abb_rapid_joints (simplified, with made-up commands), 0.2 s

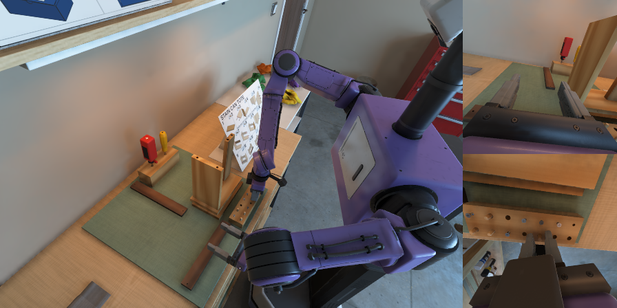R joints 106 16 40 116 -82 -50 109, 361 -79 61, 0 0 -100, -2 -100 0, 21. L joints 92 19 13 115 -82 125 111, 466 166 129, 95 -32 0, -32 -95 0, 72. Torso joints 844. Base. Camera 425 537 874, 6 -71 -70, -98 -17 9
T_ROB_R: MoveAbsJ [106.2,15.6,40.1,115.6,-81.7,-49.9,109.1], v10, fine, tool0;
T_ROB_R: g_MoveTo 21.2;
T_ROB_L: MoveAbsJ [92.0,19.4,12.6,115.3,-81.6,125.4,111.4], v10, fine, tool0;
T_ROB_L: g_MoveTo 71.7;
Set_torso [843.9];
Set_base [0.0,0.0,0.0];

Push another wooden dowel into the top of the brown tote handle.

T_ROB_R: MoveAbsJ [105.5,15.1,39.8,115.2,-82.9,-49.3,109.8], v40, fine, tool0;
T_ROB_L: MoveAbsJ [91.9,19.4,12.6,115.3,-81.7,125.5,111.3], v10, fine, tool0;
